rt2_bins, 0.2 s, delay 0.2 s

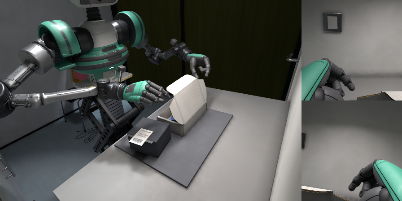R 469 -101 1039, 60 54 -59, 76 -16 63, 16, tips 15 25 124, 15 69 125, 7 43 74, -10 40 66, -22 40 59. L 484 174 1029, 42 -61 -67, -91 -25 -34, 15, tips 15 -25 124, 15 -68 125, 6 -43 74, -10 -41 66, -22 -39 60. Base. Camera 794 -521 1321, -60 65 -47, 77 63 -11

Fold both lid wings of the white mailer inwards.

0 131 123 125 139 151 126 213 128 128 128 128 128 128 128 128 128 128 128 128 128 127 128 128 128 128 128 128 128 214 128 128 128 128 128 128 128 128 128 128 128 128 128 128 128 128 128 128
